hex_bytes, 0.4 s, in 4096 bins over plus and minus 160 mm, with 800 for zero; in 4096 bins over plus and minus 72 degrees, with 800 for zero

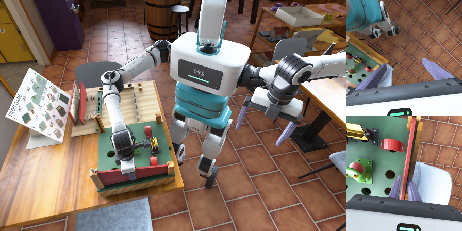R -166 811 398, 0 100 0, 23 0 -97, 22. L 306 520 410, 0 100 0, 88 0 -48, 128. Base. Camera 939, 2 73 69, 100 -2 0

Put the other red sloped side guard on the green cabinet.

7EE7D349A7FB7FF807D4E800800800800800800000800800800
